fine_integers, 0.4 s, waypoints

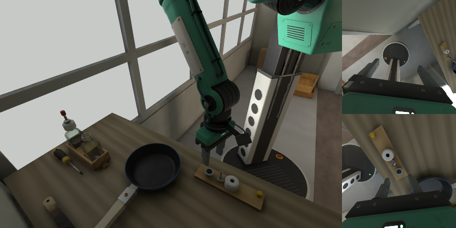R 311 -553 126, 0 0 -100, 45 -89 0, 52. L 348 -5 461, 0 0 -100, 0 -100 0, 110. Base. Camera 645 -724 542, -81 12 -57, 19 98 -6
31139,-55269,12643,30565,7223,5,5248,34753,-512,46061,-31415,3,-23,11000,0,0,0

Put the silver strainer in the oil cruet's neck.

29922,-55018,10350,30344,8156,-4,5248,34755,-495,46055,-31425,2,-2,11000,0,15,3
